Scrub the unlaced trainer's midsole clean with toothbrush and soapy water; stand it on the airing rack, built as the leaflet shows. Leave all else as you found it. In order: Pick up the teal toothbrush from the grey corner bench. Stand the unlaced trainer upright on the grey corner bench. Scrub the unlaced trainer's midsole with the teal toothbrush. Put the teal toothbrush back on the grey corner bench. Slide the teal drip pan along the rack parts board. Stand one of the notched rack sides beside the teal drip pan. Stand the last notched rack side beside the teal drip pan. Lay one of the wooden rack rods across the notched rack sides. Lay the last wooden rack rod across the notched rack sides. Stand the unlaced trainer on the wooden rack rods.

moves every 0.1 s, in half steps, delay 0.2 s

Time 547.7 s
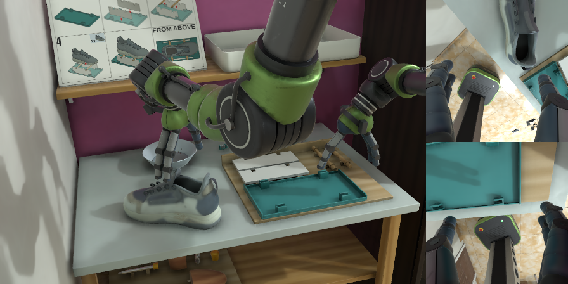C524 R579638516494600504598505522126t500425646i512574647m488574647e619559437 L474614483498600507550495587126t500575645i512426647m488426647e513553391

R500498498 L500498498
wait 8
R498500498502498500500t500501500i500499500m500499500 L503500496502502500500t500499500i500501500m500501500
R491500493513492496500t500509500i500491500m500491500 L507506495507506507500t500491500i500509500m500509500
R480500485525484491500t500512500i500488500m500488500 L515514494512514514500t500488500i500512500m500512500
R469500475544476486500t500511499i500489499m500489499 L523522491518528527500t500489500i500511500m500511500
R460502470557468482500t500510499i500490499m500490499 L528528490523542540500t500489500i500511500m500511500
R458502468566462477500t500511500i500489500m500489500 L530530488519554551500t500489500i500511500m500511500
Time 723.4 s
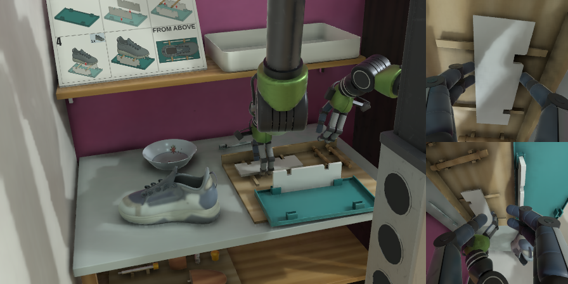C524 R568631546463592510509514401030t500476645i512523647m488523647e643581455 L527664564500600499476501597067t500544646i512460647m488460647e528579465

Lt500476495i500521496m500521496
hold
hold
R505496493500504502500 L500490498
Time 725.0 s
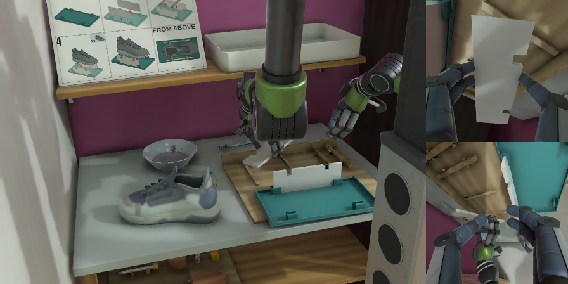C524 R574625538456588519492517402030t500476645i512523647m488523647e653578445 L531649560534594504443518580064t500541645i512460647m488460647e526581458

R511484477503506505500 L518468484477428436500
R511486479503506505500 L518468484473430436500
R511486481503506505500 L519468480470430437500
R511486481501506504500 L521468479466432437500
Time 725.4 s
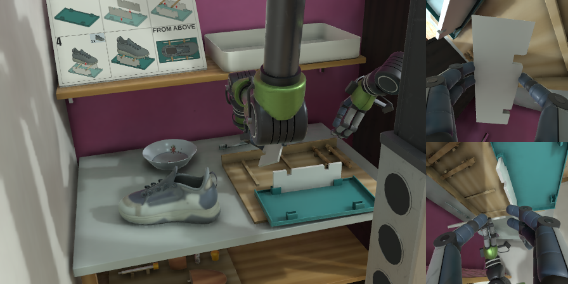C524 R576622534455586523487519403030t500476645i512523647m488523647e657576442 L535642558564575518427552544064t500541645i512460646m488460647e525581456

R510486483501506504500 L521466479463434436500
R510488483501506506500 L523464479459436434500
R510490485501506506500 L523464477457436433500
R510492485501506508500 L525464477453438433500
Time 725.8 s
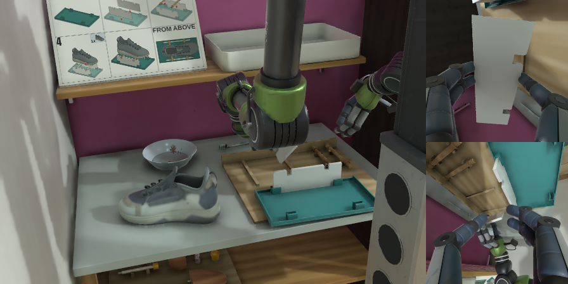C524 R578619532453585525483519403030t500476645i512523647m488523647e661574439 L539637556578553534443582503064t500541645i512460646m488460647e524582453

R510490485499506508500 L526462475451440431500
R510490485499508510500 L528460476447442430500
R510490487499508510500 L530458476446444428500
R512492488497510510500 L532456474444446427500
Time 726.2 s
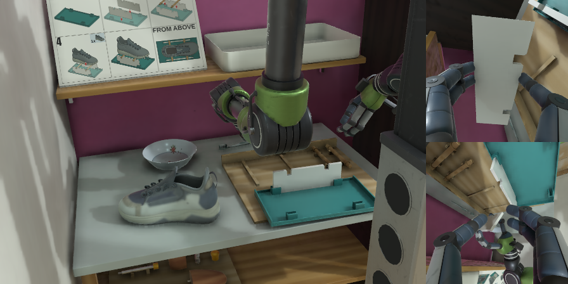C524 R579618530451583527479518404030t500476645i512523647m488523647e664573437 L543630552579533552484592465064t500541645i512460646m488460647e525582448

R512492488496510512500 L534456474440450425500
R514490488494510511500 L534454474438454423500
R514490488494510513500 L534452476436458420500
R514490490492512513500 L534454476435464418500
